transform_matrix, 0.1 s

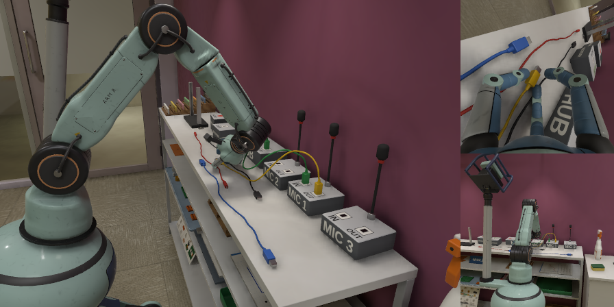R 403 207 22, -13 81 -57, 82 41 40, 29, tips 0 -23 147, 20 11 147, -18 10 146. Base. Camera 113 -781 424, 29 89 -35, 95 -31 0
matrix: -0.557 0.820 -0.130 0.403 0.416 0.411 0.811 0.207 0.719 0.398 -0.570 0.022; gripper: 0.029; thumb: 0.000 -0.023 0.147; index: 0.020 0.011 0.147; middle: -0.018 0.010 0.146
base: 0.000 0.000 0.000

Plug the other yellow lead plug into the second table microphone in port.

matrix: -0.556 0.821 -0.131 0.403 0.420 0.413 0.808 0.206 0.717 0.394 -0.575 0.019; gripper: 0.012; thumb: 0.000 -0.012 0.147; index: 0.010 0.006 0.147; middle: -0.010 0.005 0.146
